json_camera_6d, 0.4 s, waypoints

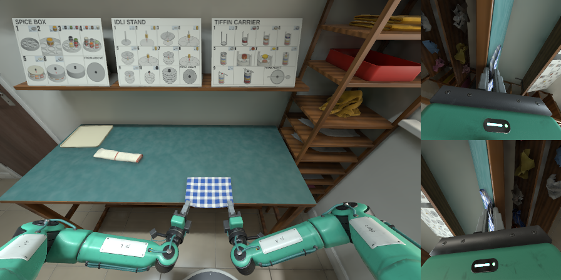R 89 297 679, -10 -48 87, 4 87 49, 12. L -104 296 679, 21 -47 86, 5 -87 -49, 11. Base. Head 0 42. Camera 1469, 0 -74 -67
{"right": {"position": [0.089, 0.297, 0.679], "rotation": [0.995, -0.080, 0.067, 0.037, 0.871, 0.489], "gripper": 0.012}, "left": {"position": [-0.104, 0.296, 0.679], "rotation": [-0.977, -0.142, 0.158, 0.047, -0.870, -0.490], "gripper": 0.011}, "base": [0.000, 0.000, 0.000], "head": [0.000, 0.733]}

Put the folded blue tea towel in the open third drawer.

{"right": {"position": [0.089, 0.300, 0.681], "rotation": [0.994, -0.080, 0.068, 0.036, 0.872, 0.489], "gripper": 0.001}, "left": {"position": [-0.103, 0.299, 0.681], "rotation": [-0.977, -0.143, 0.157, 0.047, -0.867, -0.497], "gripper": 0.001}, "base": [0.000, 0.000, 0.000], "head": [0.000, 0.733]}
